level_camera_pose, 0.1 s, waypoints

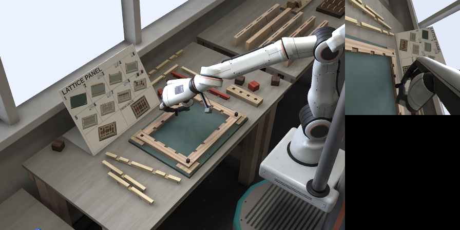R 9 1236 1406, 0 90 44, -100 1 -2, 0, tips 24 51 154, 26 79 156, 9 64 89, -14 61 80, -31 59 73. Base. Camera 1318, 0 67 74, 100 0 0
R502809601500590544400501498000t500500500i500500500m500500500r500500500l500500500 B500500500

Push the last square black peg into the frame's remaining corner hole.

R493809596490590542403501475000t501504498i501496497m500499500l501499501
